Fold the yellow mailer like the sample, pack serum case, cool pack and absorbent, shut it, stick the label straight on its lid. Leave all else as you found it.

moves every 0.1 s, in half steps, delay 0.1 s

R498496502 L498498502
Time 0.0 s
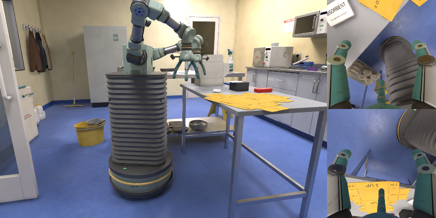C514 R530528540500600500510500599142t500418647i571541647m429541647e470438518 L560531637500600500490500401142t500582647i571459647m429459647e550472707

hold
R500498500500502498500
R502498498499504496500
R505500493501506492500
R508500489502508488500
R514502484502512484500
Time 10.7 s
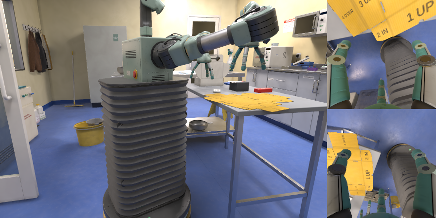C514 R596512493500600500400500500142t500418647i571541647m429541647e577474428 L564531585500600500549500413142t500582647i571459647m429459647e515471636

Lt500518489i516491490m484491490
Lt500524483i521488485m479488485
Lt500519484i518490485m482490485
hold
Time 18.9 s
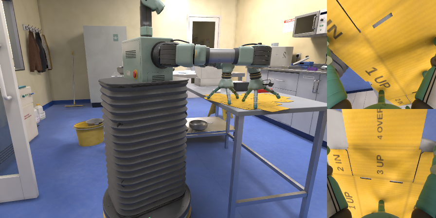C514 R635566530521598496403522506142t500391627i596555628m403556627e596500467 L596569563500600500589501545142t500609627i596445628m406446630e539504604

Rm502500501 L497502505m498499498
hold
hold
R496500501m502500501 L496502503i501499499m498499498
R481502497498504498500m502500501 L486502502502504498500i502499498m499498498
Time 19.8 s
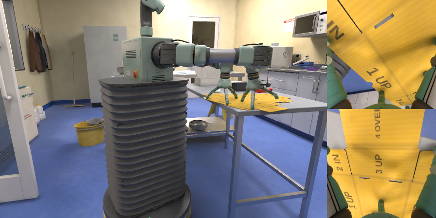C514 R630566529521598496403522510142t500391627i596555628m404554629e596500465 L592569564500600500591500541142t500609627i595445629m405445629e538504607

R408514477496520501500 L430502506500520500500
R401516476494520501500m502503500 L428504507502522500500
R397518475494520501500 L426502507502522500500
R396518477492520501500m503504500 L426502507502524500500
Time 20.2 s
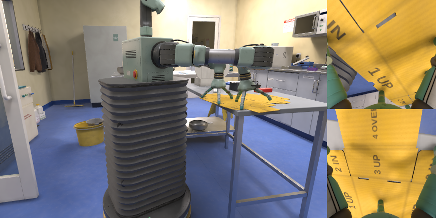C514 R617567526521598495405521521142t500391627i596555628m403553628e595501460 L583569565500600500595500532142t500609627i597444627m405446629e534504614

R396518477492520499500i499500501 L428504507502524500500i499501501m498497497
R400520478492520499500i498500501m504505501 L430504506502524500500
R406520479490518499500m505505501 L436502505502522500500i499501501
R415518482490516501500i498500501 L444500504500518502500
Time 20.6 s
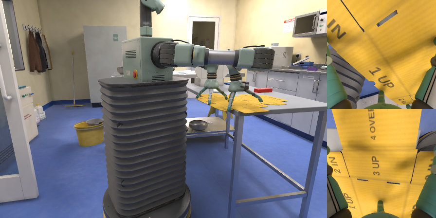C514 R603568523520598494408521533142t500391627i596555628m401553626e594503457 L572570566501600500598499520142t500609627i596444628m405444629e531504621

R425516485488512502500m508505503 L452502503500516502500
R446516488 Lt500499500
Rm509505504 L480502501
Ri501501499m510506504
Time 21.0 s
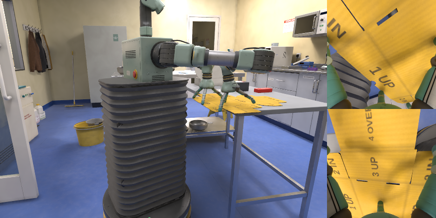C514 R594568522519598494411520540142t500391627i595554629m401553626e594505456 L566570566501600500599499513142t500609627i596445628m405444628e528504625

Ri501502499
Rm511506505 Lm498499497
Ri500501500m512506505
R491510495i500499500m513507505 Lm497499497
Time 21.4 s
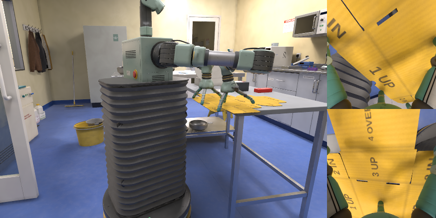C514 R593568522519598494411520541142t500391627i596556628m401554626e594505456 L566570566501600500599499512142t500609627i596445628m406445629e528504625

R504486499478490501500
R523464503472484504500m513506505 Lt500501500m495499496
R546456495478482513500m512505505 Lt500501500
R567458486490486526500m510503504
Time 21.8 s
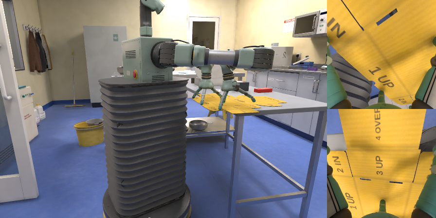C514 R595565522518598490409521537142t500391627i595555629m409560629e594503458 L565570566501600500599499512142t500609627i596445628m404445628e528504625

R586464469500492530500m504500502 L498500502m500499500
R599470457508496529500m495497499 Lm501500501
R607476444509498521500m491496497
R610482437m491496497 Lm502501501
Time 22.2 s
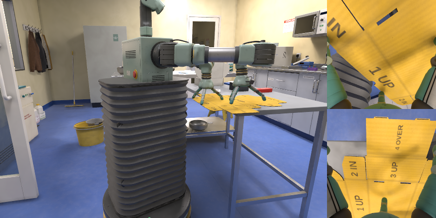C514 R607561517504599489406507532142t500391627i595555629m412560631e594498455 L565570566501600500599499512142t500610627i596445628m403444627e528504625

R609484431505498503500m495496498
R609488429
R609488429504498499500
R607490430 L500500502t500499500
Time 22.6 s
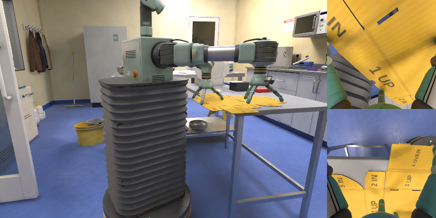C514 R624559507500600492405503532142t500391627i595555629m406555630e592496449 L565570566501600500599499512142t500610627i596445628m406446629e528504625

R596504437504498499500 L512502502501496496500t500499501
R579516448504496499500 L523504503502492488500
R552520468504496499500 L523508503504492475500m498499498
R528512484 L514512502505494467500t500499500m497499498
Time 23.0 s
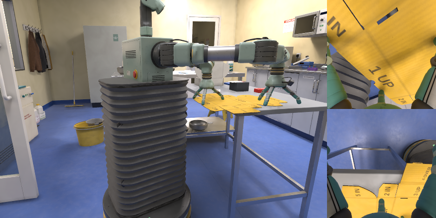C514 R639560498499600495405501531142t500391627i595555629m406554630e591496449 L567570566504600501599496514142t500609627i596445628m406445630e528504625

R511504494502496498500 L507516503506498459500t500499500
R505500503504496497500 L502516502508498456500
R511502523508490499500 L500516502507500454500
R525506547512486500500 L502516500507500454500
